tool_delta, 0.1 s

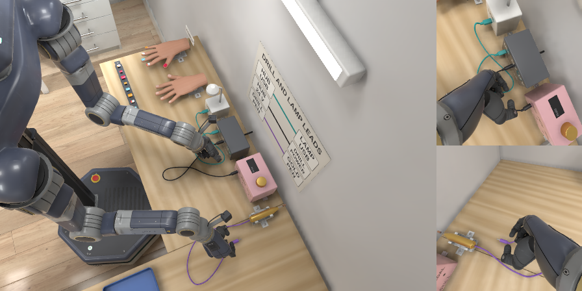R 116 1189 202, 39 82 41, 40 25 -88, 10, tips 18 29 106, 17 65 108, 7 43 74, -10 40 66, -21 39 59. L 82 1198 497, 66 62 -42, 16 -66 -73, 11, tips 17 -28 106, 17 -66 107, 6 -43 74, -10 -40 66, -21 -39 60. Base. Camera 2069, 6 91 41, 100 -6 0

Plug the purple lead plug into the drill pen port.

R482509495485501492501t500500500i500500500m500500499r500500500l500501499 L499470467494494515501t500500500i500499500m500500500r500500500l501501500 B500500500
